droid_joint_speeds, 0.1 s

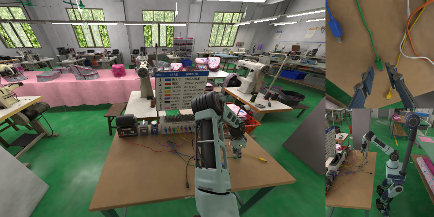R joints 9 57 -45 94 34 34 37, 425 -437 48, -6 -34 -94, 99 -17 0, 34. Torso joints 364. Base. Head -6 32. Camera 9 126 721, 84 -9 -53, -10 -99 0

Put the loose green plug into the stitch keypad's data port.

[0.08, 0.14, 0.12, -0.05, 0.04, -0.10, -0.03, 0.75, 0.000, 0.000, 0.000, 0.00, 0.00, 0.00]
